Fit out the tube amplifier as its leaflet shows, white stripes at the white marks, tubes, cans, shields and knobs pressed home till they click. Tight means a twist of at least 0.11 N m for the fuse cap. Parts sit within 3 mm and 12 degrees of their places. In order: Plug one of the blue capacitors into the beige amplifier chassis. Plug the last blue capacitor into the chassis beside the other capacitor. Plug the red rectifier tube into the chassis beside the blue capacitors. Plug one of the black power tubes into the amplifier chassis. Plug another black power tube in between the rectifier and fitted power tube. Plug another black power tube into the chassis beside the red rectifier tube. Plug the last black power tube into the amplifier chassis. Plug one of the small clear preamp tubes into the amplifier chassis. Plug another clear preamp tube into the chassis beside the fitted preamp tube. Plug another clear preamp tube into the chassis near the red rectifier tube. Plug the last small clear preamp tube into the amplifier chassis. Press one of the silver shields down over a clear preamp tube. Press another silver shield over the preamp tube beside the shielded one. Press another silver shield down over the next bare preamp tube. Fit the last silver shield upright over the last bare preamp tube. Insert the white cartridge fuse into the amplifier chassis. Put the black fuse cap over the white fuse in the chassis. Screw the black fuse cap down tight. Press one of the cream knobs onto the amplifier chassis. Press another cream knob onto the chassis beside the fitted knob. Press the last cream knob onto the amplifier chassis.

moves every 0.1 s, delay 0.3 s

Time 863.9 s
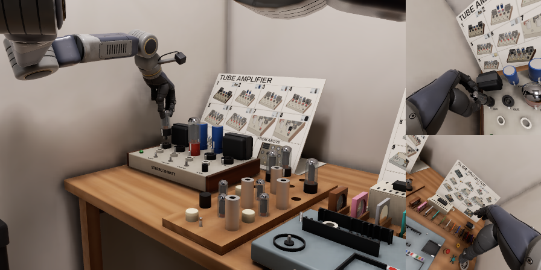C512 R605499375500600500569500572096t515488623i521606624m504606625r487607622l472604602e585496294 L476544541500600500468500405022t515473624i523436625m506436625r490457556l478459551e413499459

Lm500505498
hold
hold
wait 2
L501500498501500501500
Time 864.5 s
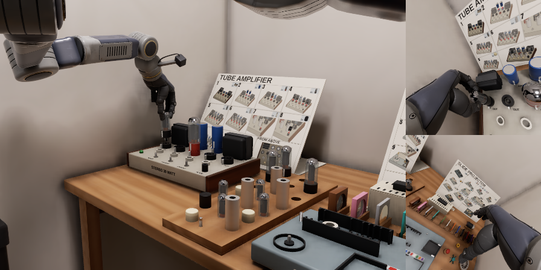C512 R605499375500600500569500572096t515488623i521606624m504606625r487607622l472604602e585496294 L476544541500600500469500405023t515474624i524436625m506436625r490457556l478459551e413499459

L501501498502500503500
L501502499
L500503499
L500505499
L499505499
